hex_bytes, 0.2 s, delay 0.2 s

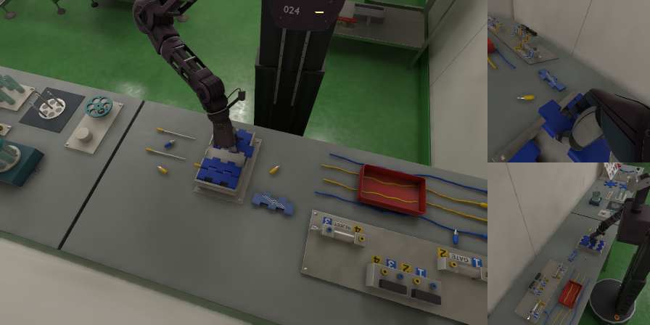R -33 726 413, 33 94 6, 0 6 -100, 12, tips 13 21 104, 13 53 105, 6 38 53, -9 36 47, -18 35 43. Base. Camera 808, -2 90 44, 100 2 0

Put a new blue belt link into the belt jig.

7EF7FA7FA8057F0801FFF7F57A682C7F1855836800800800800800800800800800800800800
